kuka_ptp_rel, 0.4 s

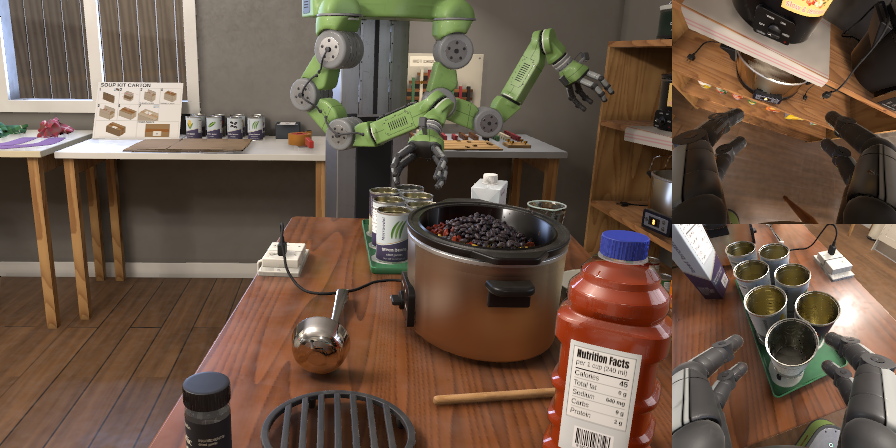R joints -34 -37 74 77 90 120 -67, 485 -152 134, 54 -53 -65, -70 -71 0, 91, tips 18 -53 146, 18 54 147, -18 54 147, -18 -53 147. L joints 69 -13 70 95 136 138 -118, 281 626 303, 38 60 -70, 92 -17 35, 91, tips 18 54 146, 18 -53 147, -18 -54 147, -18 54 146. Torso joints 624. Base. Camera 1856 -966 444, -89 38 -26, 39 92 1

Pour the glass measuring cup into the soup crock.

R: PTP_REL {A1 -4.92, A2 16.61, A3 1.58, A4 -13.81, A5 1.78, A6 4.19, A7 -7.04}
R: GRIP(91.5)
L: PTP_REL {A1 0.03, A2 -0.08, A3 0.18, A4 0.00, A5 -0.09, A6 0.16, A7 -0.11}
